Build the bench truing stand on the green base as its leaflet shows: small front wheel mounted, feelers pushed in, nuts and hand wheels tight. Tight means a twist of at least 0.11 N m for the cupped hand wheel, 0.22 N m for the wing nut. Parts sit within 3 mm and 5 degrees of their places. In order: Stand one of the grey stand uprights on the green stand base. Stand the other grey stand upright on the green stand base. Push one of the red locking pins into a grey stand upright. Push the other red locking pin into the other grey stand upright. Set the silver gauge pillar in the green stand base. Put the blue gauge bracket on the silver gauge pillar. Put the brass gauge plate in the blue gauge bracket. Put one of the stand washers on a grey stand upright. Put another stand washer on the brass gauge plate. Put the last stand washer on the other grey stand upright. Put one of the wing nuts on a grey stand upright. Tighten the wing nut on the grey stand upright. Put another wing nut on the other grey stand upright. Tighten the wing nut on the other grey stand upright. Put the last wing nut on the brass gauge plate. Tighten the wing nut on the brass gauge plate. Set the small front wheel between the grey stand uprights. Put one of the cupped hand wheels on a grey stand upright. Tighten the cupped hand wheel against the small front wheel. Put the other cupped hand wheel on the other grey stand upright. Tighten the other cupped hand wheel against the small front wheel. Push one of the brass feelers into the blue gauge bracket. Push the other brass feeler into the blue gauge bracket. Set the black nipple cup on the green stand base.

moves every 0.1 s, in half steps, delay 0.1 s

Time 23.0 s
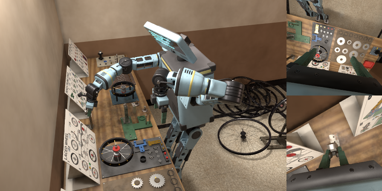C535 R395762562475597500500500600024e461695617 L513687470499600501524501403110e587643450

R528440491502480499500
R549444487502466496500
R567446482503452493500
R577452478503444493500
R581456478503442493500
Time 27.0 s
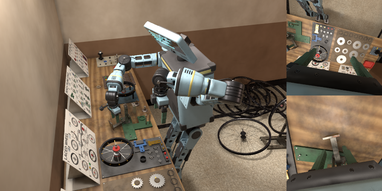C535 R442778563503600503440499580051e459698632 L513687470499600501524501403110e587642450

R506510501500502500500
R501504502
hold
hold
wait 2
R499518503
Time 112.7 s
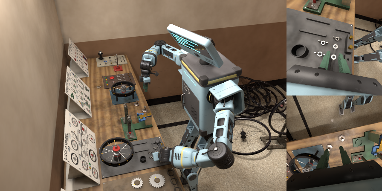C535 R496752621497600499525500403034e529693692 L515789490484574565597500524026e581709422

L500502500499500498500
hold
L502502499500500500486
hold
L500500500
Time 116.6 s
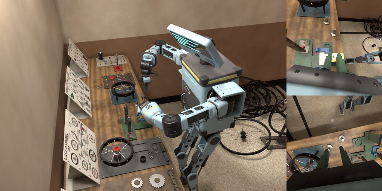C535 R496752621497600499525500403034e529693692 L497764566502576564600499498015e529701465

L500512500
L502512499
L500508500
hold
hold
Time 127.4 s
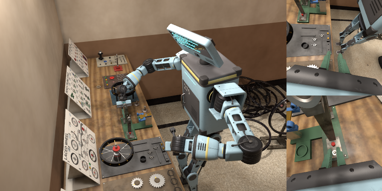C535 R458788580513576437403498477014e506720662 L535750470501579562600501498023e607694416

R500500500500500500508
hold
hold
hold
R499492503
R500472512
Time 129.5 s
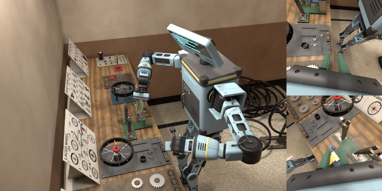C535 R485755559485581443403498522025e505704667 L535750470501579562600500498023e607694416

R516502432500528500500
R514506434498528501500e471520419
R518514421497532502500e473528400
R521524412498536504500
R522534406498538504500
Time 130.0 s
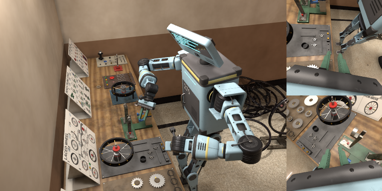C535 R491757536468580449414498552025e496710644 L535750470501579562600501498023e607694416

R522542409495536503500
R522550416493534504500
R521556422493532504500e526552394
R519558427493528504500e533546404
R515552440493524504500e532534421
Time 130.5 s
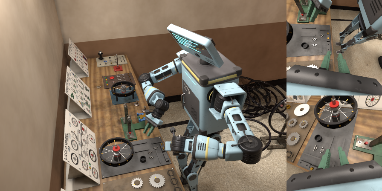C535 R497769513451576459435499576025e498725612 L535750470501579562600501498023e607694416

R512538456495518503500e519510442
R506522477498510501500e506492462
R502510492
hold
hold
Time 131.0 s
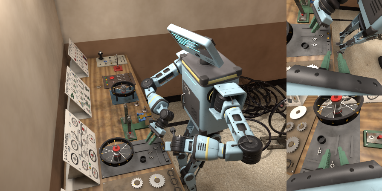C535 R499776505445574463444500583025e503728598 L535750470501579562600501498023e607694416

hold
B500501500
B501507500
B501516500
B501521500
B501521501
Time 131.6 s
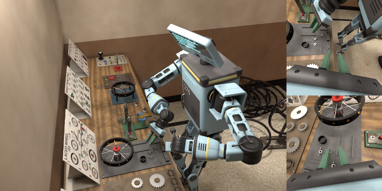C535 R499776504445574462444501583025e503728595 L535750469501579562600501498023e608694413

B501515501
hold
R497500507
hold
hold
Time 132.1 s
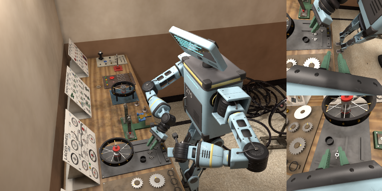C535 R501776495445575463444500583025e505728588 L537750460501578562600501498023e609694407

hold
hold
hold
hold
hold
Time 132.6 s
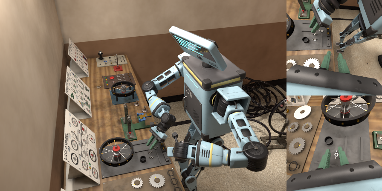C535 R501776496445575463444500583025e504728589 L537750461501579562600501498023e609694407

hold
R500510500e501498497
R500520500e499496496
R502524499e500494493
R502522499e500494493
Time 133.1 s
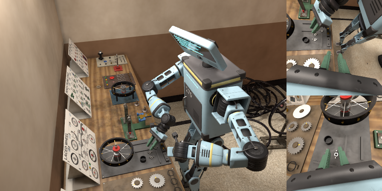C535 R501778495445575462444500583025e504728588 L537750461501579562600501498023e609694407

R502512499e499496496
hold
R500500500
hold
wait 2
R500518500
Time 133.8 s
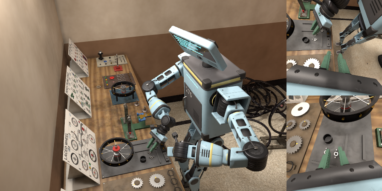C535 R501781495445575462444500583025e504727587 L537750461501579562600501498023e609694407

R500536500499500503500e504506492
R500540500e501496487
R500532500e502496492
R500520500
hold
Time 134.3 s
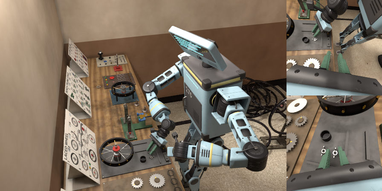C535 R501789495444574462444500583025e505727586 L537750461501579562600501498023e609694407

hold
R500500500500500500474
hold
hold
hold
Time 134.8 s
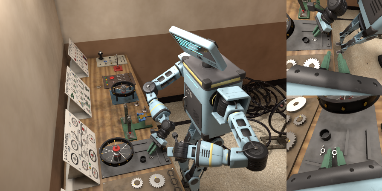C535 R501790495444574462444500583015e505728586 L537750461501579562600501498023e609694407

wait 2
R499478503
R499454506502498499500
R493436519505490497500
R490430535507482496500
R487420546510476493500e460428562
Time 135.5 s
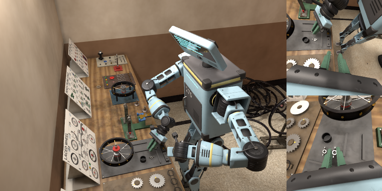C535 R500782497446575462441499581014e502723588 L537750461501579562600501498023e609694407

R485416553512470492500e464418569
R484414556512468492500e469416577
R485416560512466492500
R482420564512464492500
R479422571512460492500
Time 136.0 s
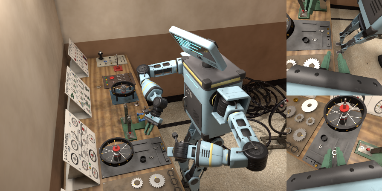C535 R496759512461582457422496562014e493702608 L537750461501579562600500498023e609694407

R481432577512456492500
R480438582509454492500
R479450585506452491500
R479458585504450492500
R480472575503456493500
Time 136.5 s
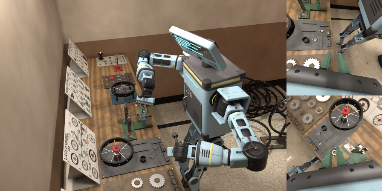C535 R491742530482587454405496530014e496688636 L537750461501579562600501498023e609694407

R482484564501462494500
R484496563500462493500e523508550
R482502571498458494500
R479512585496452493500
R478526594495448492500
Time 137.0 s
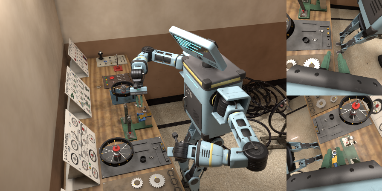C535 R486737550506588453400501491014e503689653 L537750461501579562600501498023e609694407

R478538594490446492500
R480552590487448492500
R482564581487454492500
R483570576487458494500
R482576571487462494500
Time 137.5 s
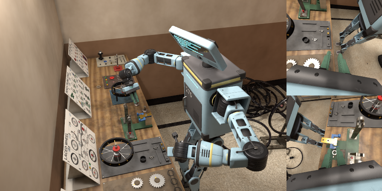C535 R480747574534582455416505446014e508700661 L537750461501579562600501498023e609694407

R480578564487464494500e493532483
R466576544488470496500
R449568521492478498500
R436554494496486498500
R430540474
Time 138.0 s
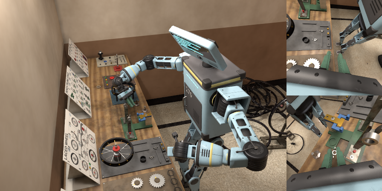C535 R472767590552575459437501422014e505710653 L537750461501579562600501498023e609694407

R440536463501498502500
R454538463
R480534470
R503528479
R508518490
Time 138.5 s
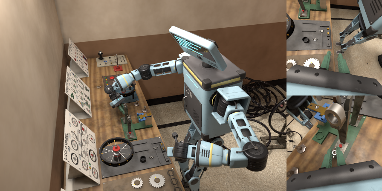C535 R458778583555574460441501419014e498716629 L537750461501579562600501498023e609694407

R504510495
hold
hold
hold
hold
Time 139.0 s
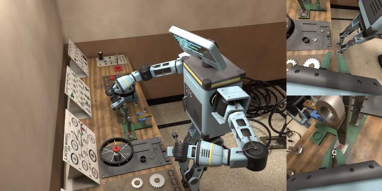C535 R459782581554574460441500420014e498718629 L537750461501579562600501498023e609694407

hold
R500502500
R499506498
R499510498
R499512498
R500512500
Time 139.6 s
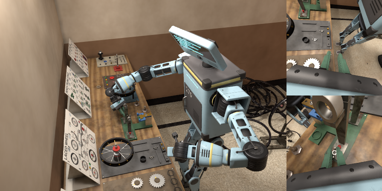C535 R459783581554574460441500420014e498718628 L537750461501579562600501498023e609694407

R500510500
R500508500501500502500
R500508500
R500508500
R500500500
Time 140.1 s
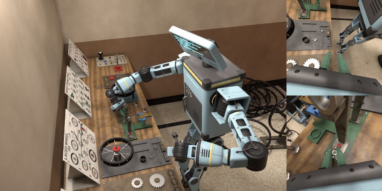C535 R459786581554575461441500419015e498719627 L537750461501579562600501498023e609694407

hold
hold
hold
hold
hold
R500500500500500500511
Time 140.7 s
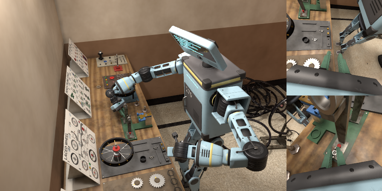C535 R459786581554575461441500419015e498719627 L537750461501579562600501498023e609694407

hold
hold
hold
R500500500500500500507
R501496502
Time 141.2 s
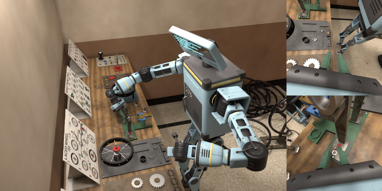C535 R459786581554575461441500419032e498719627 L537750461501579562600501498023e609694407

R503490505498500501500
R503488505
R502492503498500501500
R497496514498502501500
R488500532498506501500
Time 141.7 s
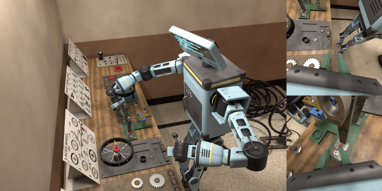C535 R459784582553575460441499419033e499718631 L537750461501579562600501498023e609694407

R495502537500510500500
R514502532500510500500
R529500519500510500500
R537500509502510499500
R538502492501510497500
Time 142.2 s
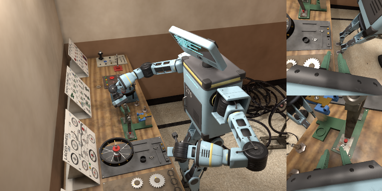C535 R462784589549575455434498425033e502718641 L537750461501579562600501498023e609694407

R531502475499510498500
R522502464500508500500
R510504460500508500500
R492502462499510498500
R475500469499510498500
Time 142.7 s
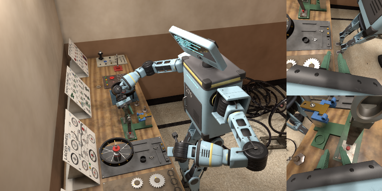C535 R467784582545575451427498432032e505718649 L537750461501579562600500498023e609694407

R466498481500510500500
R463500495500510500500
R468500514500510500500
R475502528499510503500
R488502537501510502500
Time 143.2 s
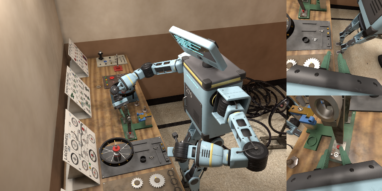C535 R459784580541574446421499439032e503719643 L537750461501579562600501498023e609694407

R505502537500512500500
R521502529500512500500
R534502519500510500500
R538500504500508500500
R537502488502508499500
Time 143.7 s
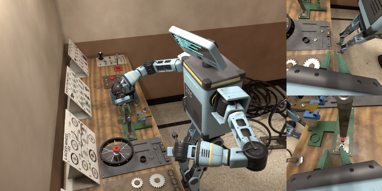C535 R463784587534574442415498447033e508718654 L537750461501579562600501498023e609694407

R528502474502510499500e510492519
R520504465499510498500
R507504460499508498500
R491504461501508497500
R472498473500510500500
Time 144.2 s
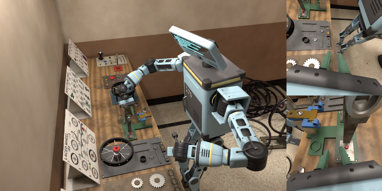C535 R467784580529574440411499455032e510717658 L537750461501579562600500498023e609694407

R464498485498510501500
R464498500498510501500
R469500515500510500500
R478500529500510500500
R488502537500512500500
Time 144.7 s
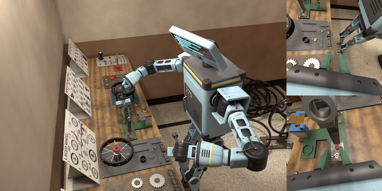C535 R459784579524574437407499463032e508718654 L537750461501579562600501498023e609694407

R504504536501512502500
R522504531501510502500
R534502516500506500500
R538500506
R533502495
